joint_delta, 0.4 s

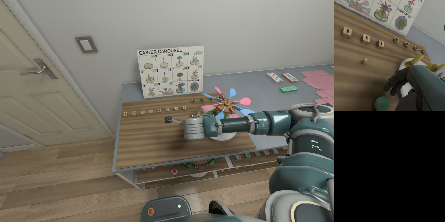R joints 68 56 -101 130 27 -91 112, 428 -181 46, 0 -1 -100, 87 -50 0, 39, tips 15 20 125, 24 74 126, 6 74 125, -10 40 66, -21 39 59. Torso joints 753. Base. Camera 127 -16 618, 61 -9 -79, -15 -99 0

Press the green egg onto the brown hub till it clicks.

R483495494485481512506500t500500500i500500500m500500500r500500500l500500500 B500500500
